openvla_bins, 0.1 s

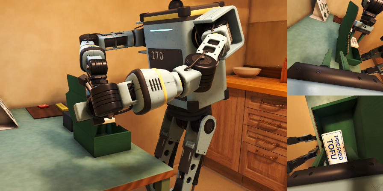R -168 88 1101, 12 99 -2, -84 9 -54, 57. L -183 66 840, -44 27 86, 85 -18 49, 22. Base. Camera 1205, 2 -98 -19

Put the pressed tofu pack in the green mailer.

127 141 131 128 128 128 119 128 128 128 128 128 128 52 128 128 128
